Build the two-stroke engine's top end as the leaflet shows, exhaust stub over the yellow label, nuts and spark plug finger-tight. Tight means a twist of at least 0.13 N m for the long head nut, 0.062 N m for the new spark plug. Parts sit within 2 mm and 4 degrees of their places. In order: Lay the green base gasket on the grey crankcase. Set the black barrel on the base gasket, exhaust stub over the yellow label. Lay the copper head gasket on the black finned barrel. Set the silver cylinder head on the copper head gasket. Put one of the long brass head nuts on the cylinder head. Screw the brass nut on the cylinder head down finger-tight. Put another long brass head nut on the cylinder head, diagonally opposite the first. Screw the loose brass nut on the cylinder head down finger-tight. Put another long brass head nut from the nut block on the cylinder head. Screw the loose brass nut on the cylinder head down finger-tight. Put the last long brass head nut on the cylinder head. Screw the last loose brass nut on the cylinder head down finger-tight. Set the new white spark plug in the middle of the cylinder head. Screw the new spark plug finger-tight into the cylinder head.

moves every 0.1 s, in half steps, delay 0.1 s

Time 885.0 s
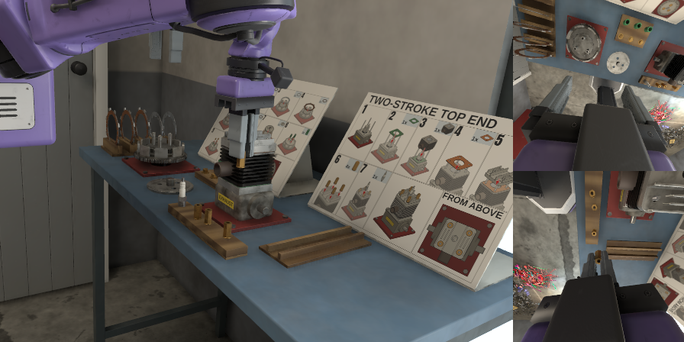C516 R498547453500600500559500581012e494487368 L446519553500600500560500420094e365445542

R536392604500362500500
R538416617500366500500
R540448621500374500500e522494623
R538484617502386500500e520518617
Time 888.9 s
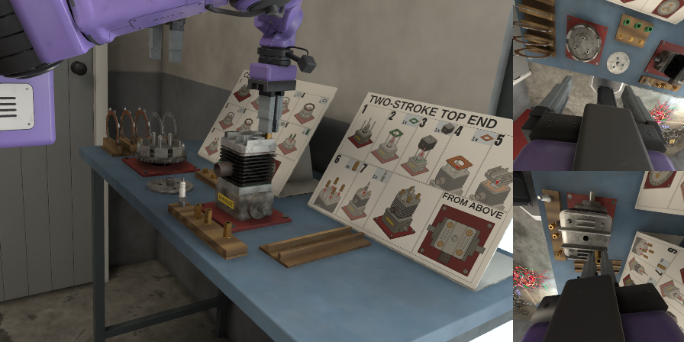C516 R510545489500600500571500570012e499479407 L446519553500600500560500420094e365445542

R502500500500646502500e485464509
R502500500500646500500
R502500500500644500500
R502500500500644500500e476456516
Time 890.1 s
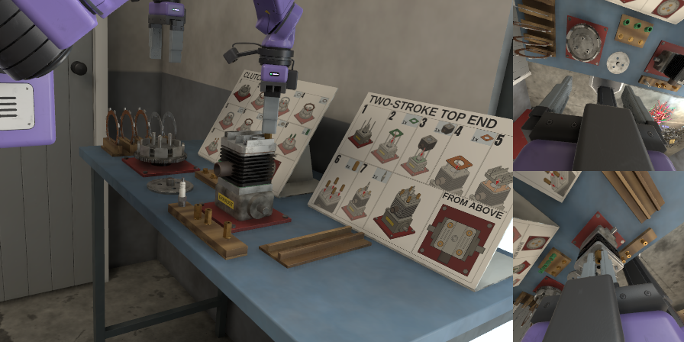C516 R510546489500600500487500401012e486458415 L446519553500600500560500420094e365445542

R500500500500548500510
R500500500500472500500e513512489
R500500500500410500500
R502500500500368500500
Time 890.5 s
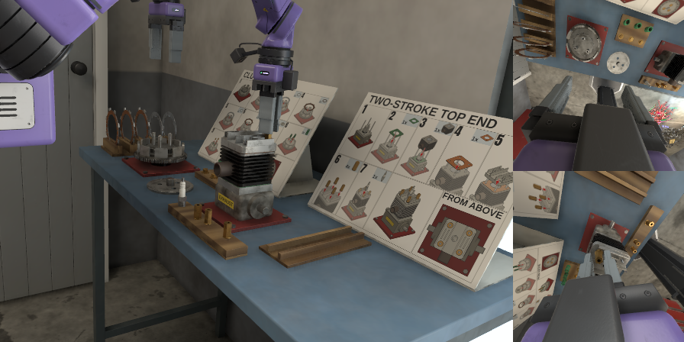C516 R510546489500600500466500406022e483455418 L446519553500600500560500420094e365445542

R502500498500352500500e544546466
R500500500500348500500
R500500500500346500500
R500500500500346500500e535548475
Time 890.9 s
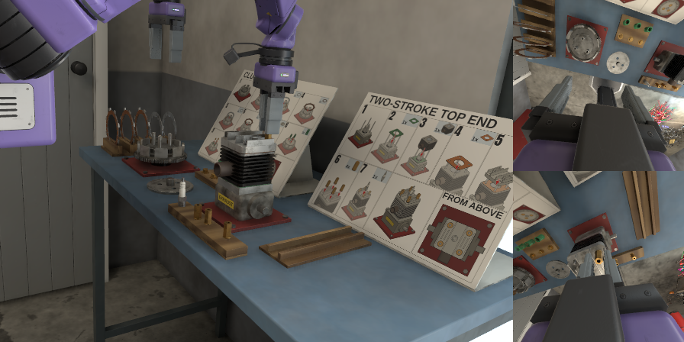C516 R510546489500600500546500411022e490462413 L446519553500600500560500420094e365445542

R500500500500346500500
R500500500500348500500e530552479
R500500500500348500500
R500500500500348500500
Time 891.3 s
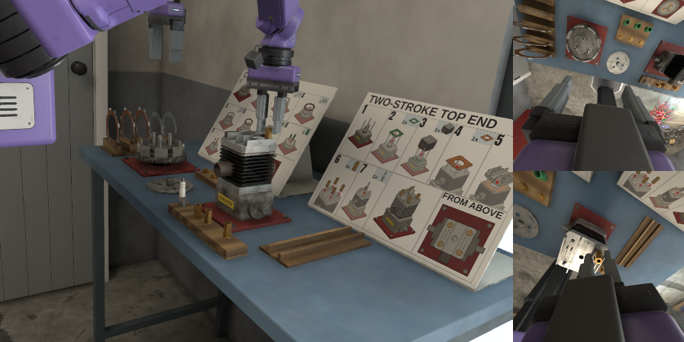C516 R510546489500600500598500479022e495470409 L446519553500600500560500420094e365445542

R500500500500348500500e520546486
R500500500500348498500
R500500498502348500500
R500500498500346500500e515544489
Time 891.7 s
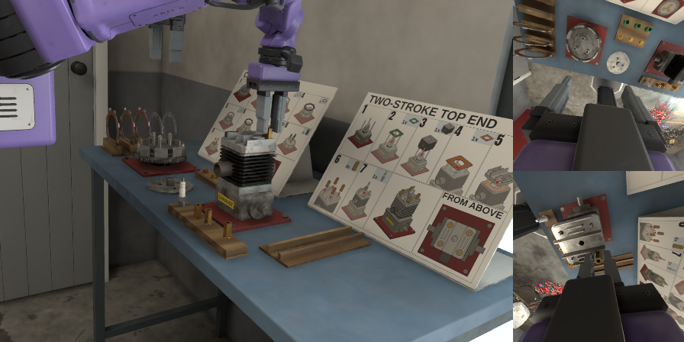C516 R510546489500600500579500561022e498477407 L446519553500600500560500420094e365445542

R500502498500346500500
R500502500500346498500
R500500500500348498500e511542493
R500500500500348500500
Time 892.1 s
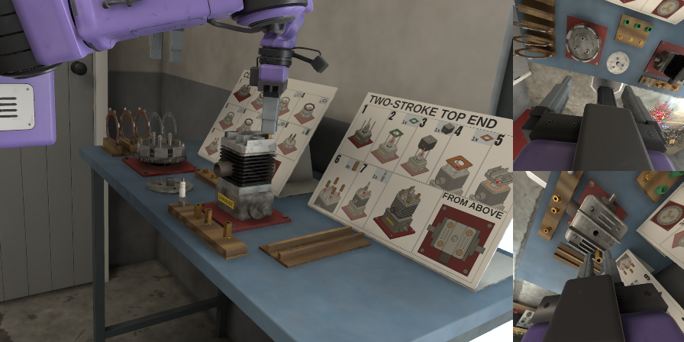C516 R510546489500600500504500600022e501484406 L446519553500600500560500420094e365445542

R500500500500348500500e510548499
R500500500500348500500
R500500500500346500500
R500500500500346500500e504538498
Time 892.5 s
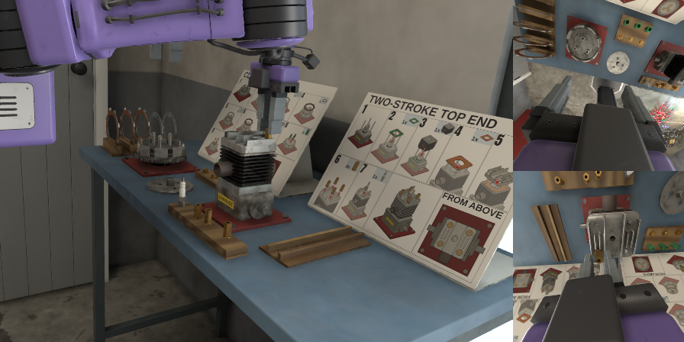C516 R510545489500600500426500568022e502491406 L446519553500600500560500420094e365445542

R500500500500354500500
R500502500500396500500
R500500500500450500478
R500500500500528500500e500500500
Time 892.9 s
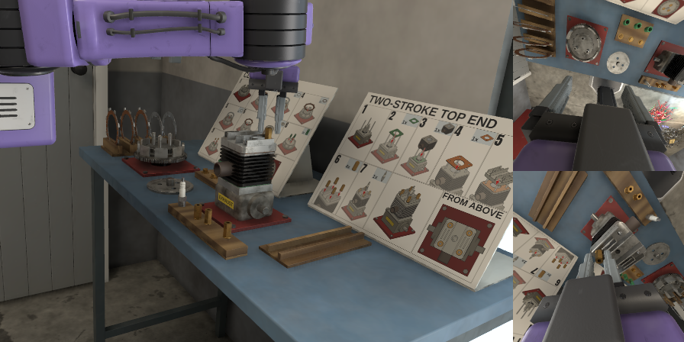C516 R510546489500600500400500500021e503497406 L446519553500600500560500420094e365445542

R502500500500592500500
R502500500500632500500
R502500500500648500500e496464500
R500500500500654500500
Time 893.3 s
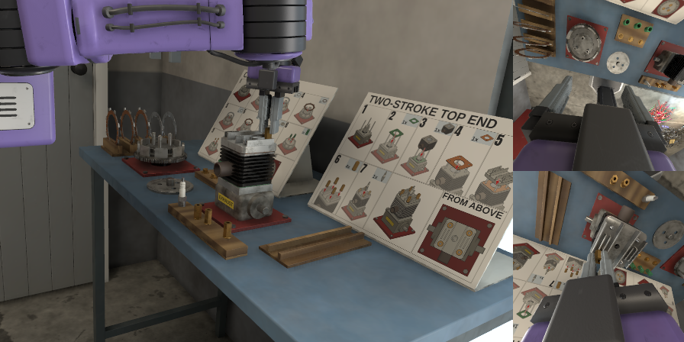C516 R510546489500600500411500545012e503495406 L446519552500600500560500420094e365445542

R500500500500654500500
R500500500500654500500e492458501
R500500500500652500500
R500500500500654500500e491464505
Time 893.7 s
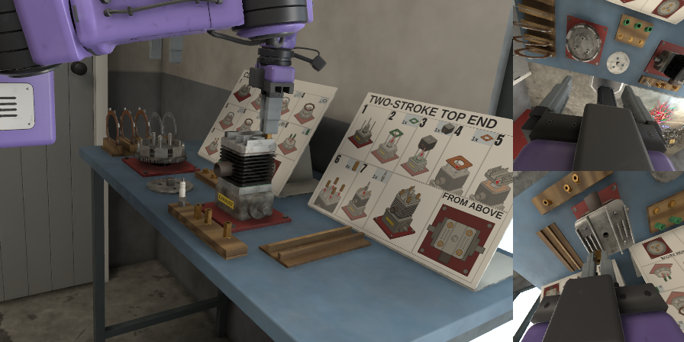C516 R510546489500600500477500597012e502488406 L446519553500600500560500420094e365445542

R500500500500654500500
R502500500500654500500
R502500500500652502500e485458507
R502500500500652502500
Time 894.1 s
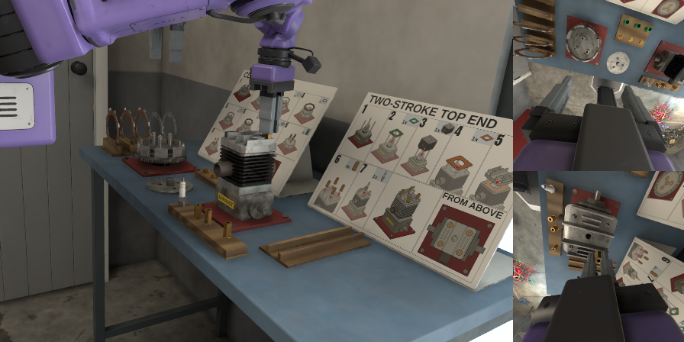C516 R510546489500600500560500580012e500481406 L446519552500600500560500420094e365445542

R502500500500654500500e483460508
R502500500500654500500
R502500500500654500500e480456514
R502500500500652500500
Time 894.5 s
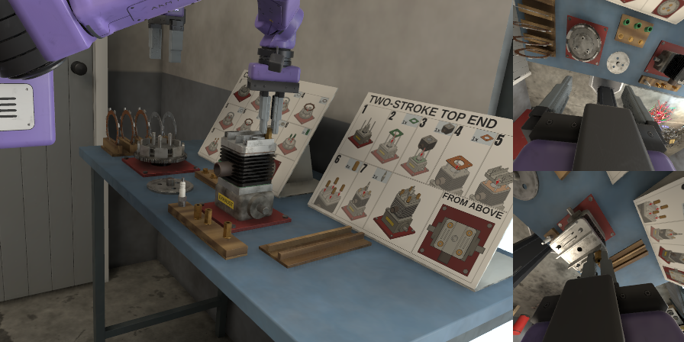C516 R510546489500600500600500505012e497474408 L446519552500600500560500420094e365445542

R502500500500652500500e474454517
R502500500500652500500
R502500500500654502500e470456521
R502500500500654502500
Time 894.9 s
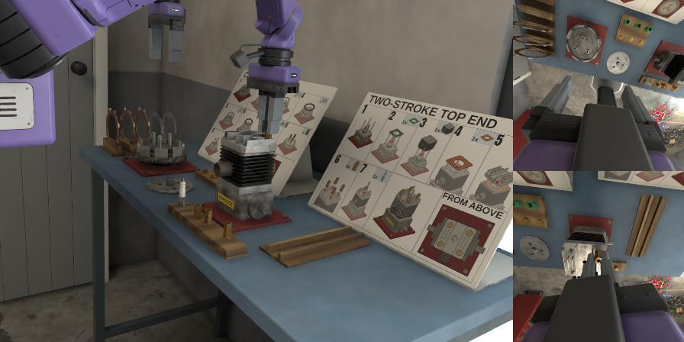C516 R510546489500600500569500427012e493466411 L446519553500600500560500420094e365445542

R502500500500654500500e465458527
R502500500500652500500
R502500500500644500500
R502500500500604500500
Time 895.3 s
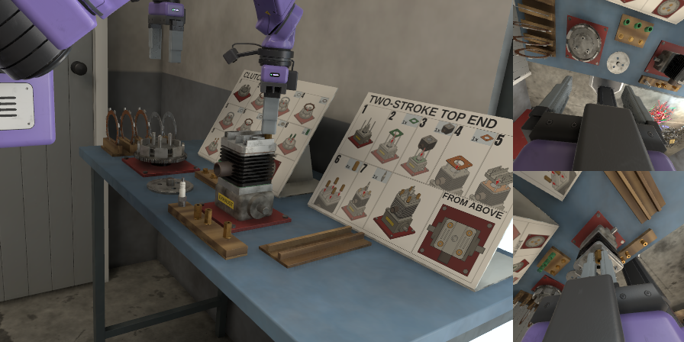C516 R510546489500600500488500401012e487459415 L446519553500600500560500420094e365445542

R502500500500558500500
hold
hold
hold
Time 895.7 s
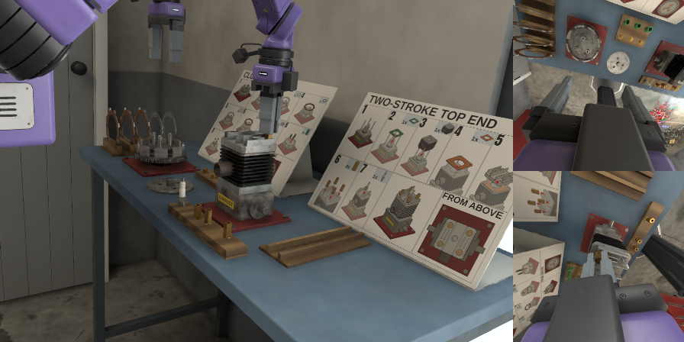C516 R510546489500600500454500411012e483455418 L446519553500600500560500420094e365445542

hold
R502500500500450500510e520516486
R502500500500402500500
R500500500500362500500e543542468
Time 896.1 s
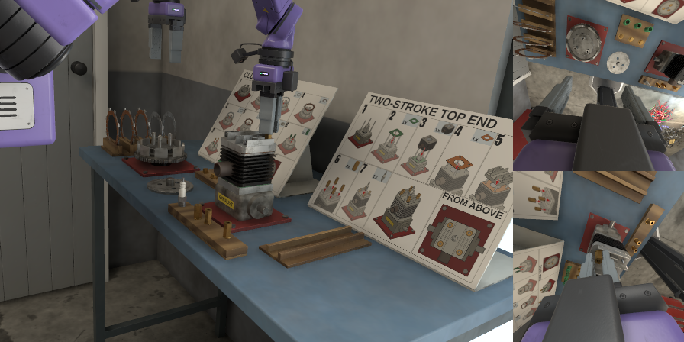C516 R510546489500600500465500406022e483455418 L446519553500600500560500420094e365445542

R500500500500350498500
R500500500500348498500e541550470
R500498500500348498500
R500500500500348500500e535552475
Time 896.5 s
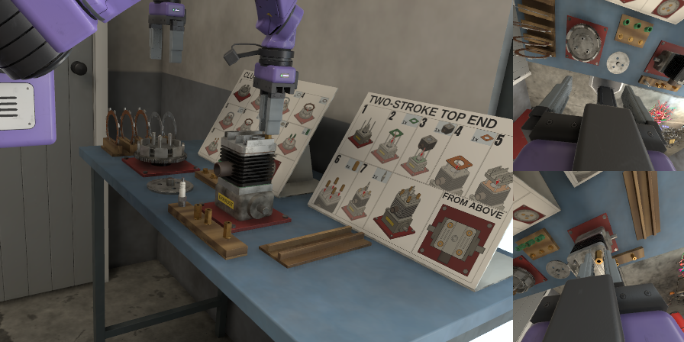C516 R510546489500600500546500411022e490462413 L446519553500600500560500420094e365445542

R500500500500346500500
R500502498500346500500e528550481
R500500500500346498500
R500500498500348498500e524548486
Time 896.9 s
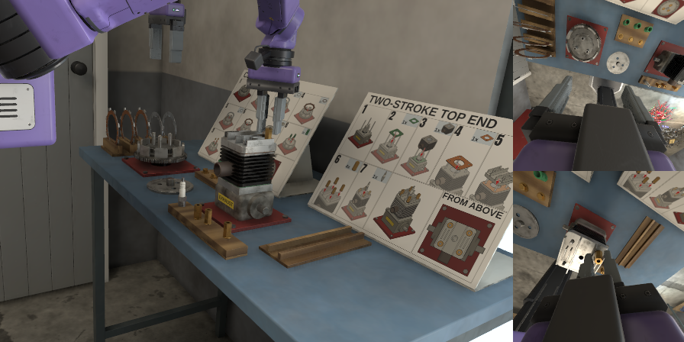C516 R510546489499600500598501479022e495470409 L446519553500600500560500420094e364445542

R500500500500348498500
R500500500500348500500e519546490
R500500500500348500500
R500500500500348500500e515544491
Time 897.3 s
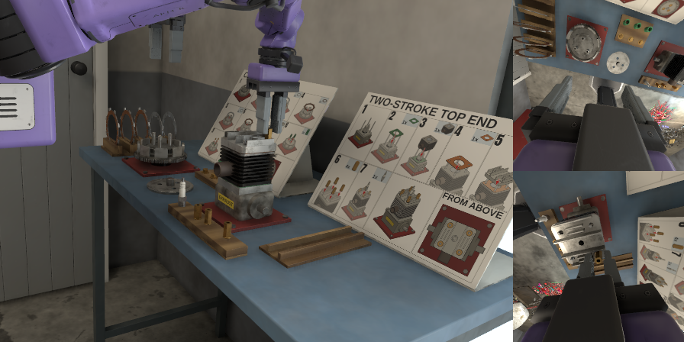C516 R510546489500600500579500561022e499478407 L446519553500600500560500420094e364445542

R500500500500346498500
R500500500500346498500e513546495
R500500500500346498500
R500500500500348500500
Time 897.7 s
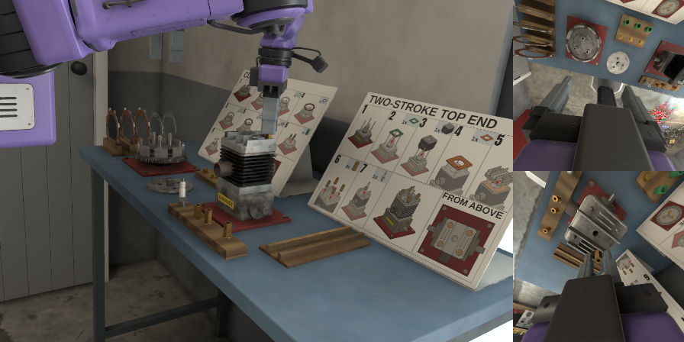C516 R510546489500600500504500600022e501484406 L446519553500600500560500420094e365445542

R500500500500348500500e508542497
R500500500500348500500
R498502500500346500500
R500500500500346500500e504540498
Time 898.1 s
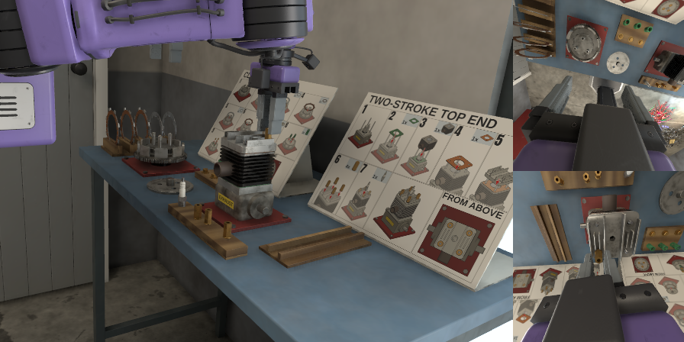C516 R510546489500600500426500568022e502491406 L446519553500600500560500420094e365445542

R500500500500354500500
R500500500500396500500
R500500500500452500478
R500500500500528500500e500498500
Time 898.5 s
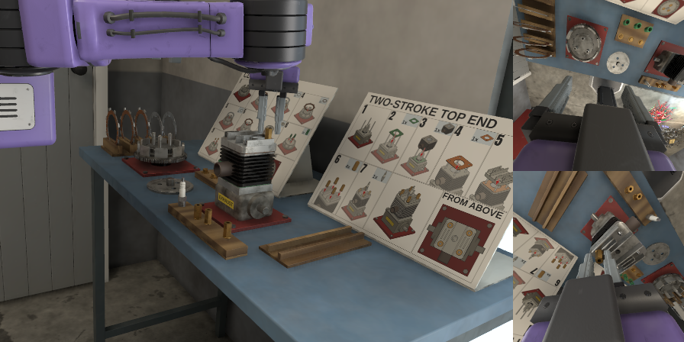C516 R510546489500600500400500500022e503497406 L446519553500600500560500420094e365445542

R500500500500590500500
R502500500500632500500
R502500500500648500500e496462500
R500500500500654500500
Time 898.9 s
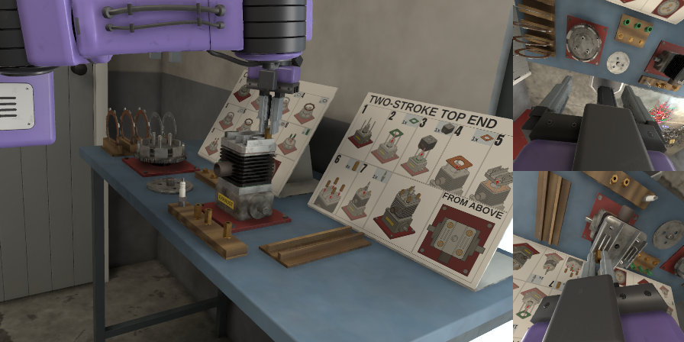C516 R510546489500600500411500545012e503495406 L446519553500600500560500420094e365445542

R500500500500654500500e494464499
R500500500500654500500
R500500500498652500500e492462503
R500500500498652500500
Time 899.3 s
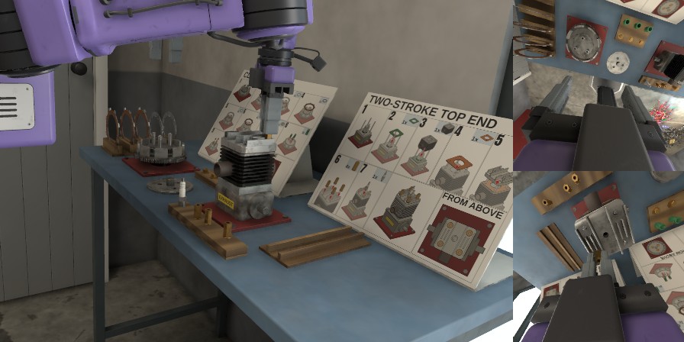C516 R510546489500600500477500597012e502488405 L446519553500600500560500420094e365445542

R500500500500652500500e489460505
R500500500500654502500
R500500500500654502500e487460507
R500500500500654502500
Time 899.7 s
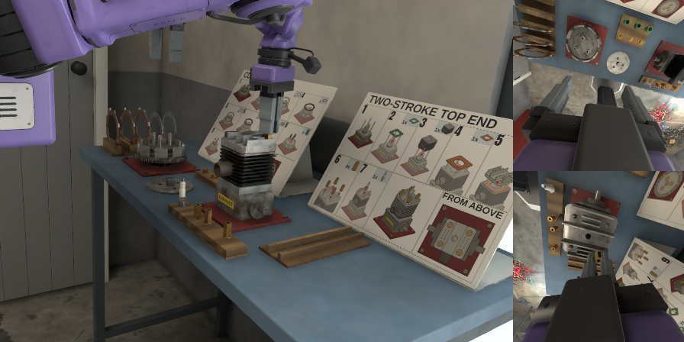C516 R510546489500600500560500580012e500482406 L446519553500600500560500420094e365445542

R500500500500654502500e483458510
R500500500500654502500
R502500500500652502500e478456514
R502500500500652502500e478456516
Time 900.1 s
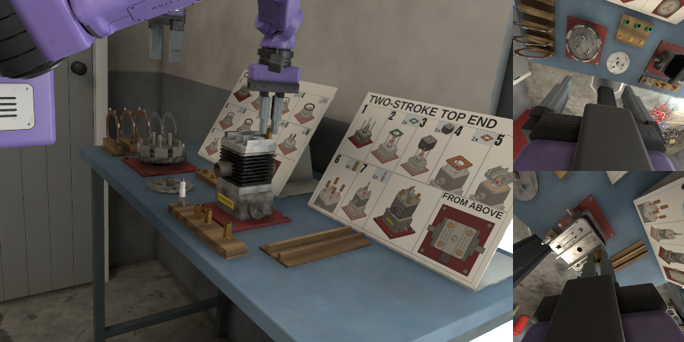C516 R510546489500600501600500505012e497474408 L446519552500600500560500420094e365445542

R502500500498652502500
R502500500498654500500e472456521
R502500500500654500500
R502500500500654500500e468456523
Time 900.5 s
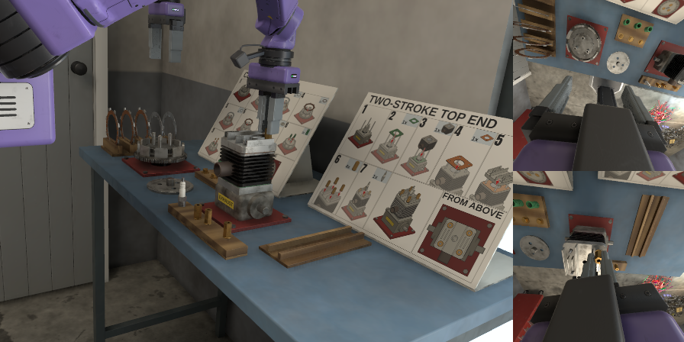C516 R510546489500600500569500427012e493467411 L446519552500600500560500420094e365445542

R502500500500652500500
R502500500500652500500e461456530
R502500500500646500500
R502500500500606500500
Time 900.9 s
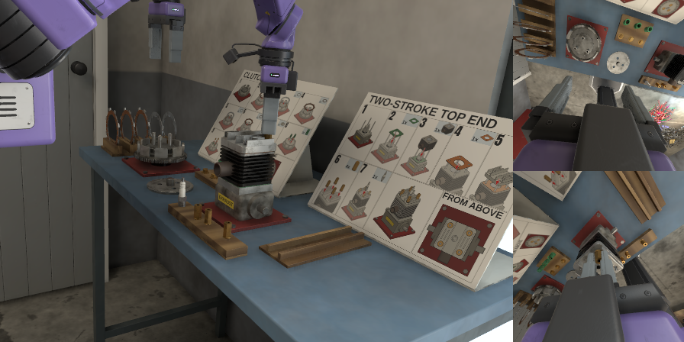C516 R510546489500600500489500401012e487459415 L446519553500600500560500420094e365445542

R502500500500550500510
R502500500500472500500e511510493
R502500500500408500500
R500500500500368498500e541540470
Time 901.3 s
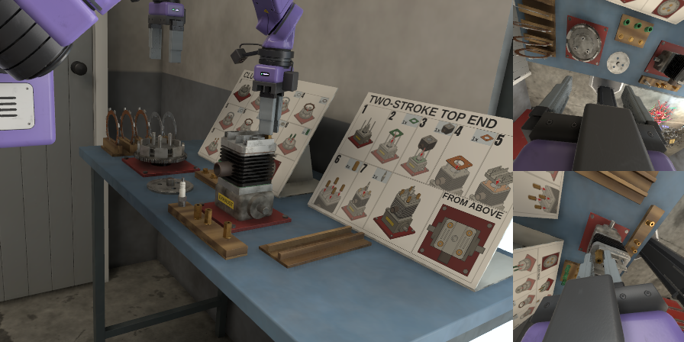C516 R510546489499600500466500406022e484456417 L446519553500600500560500420094e365445542

R500500498500352498500
R500500500500348498500e539548470
R500500500500348500500
R500500500500346500500e534552477
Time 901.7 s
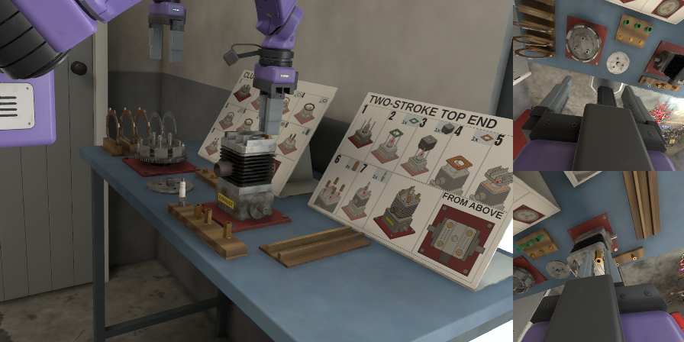C516 R510546489500600500546500411022e490462413 L446519553500600500560500420094e365445542

R500500500500348500500
R500500498500346498500e528548481
R500500498500348498500
R500500500500348498500e524550486
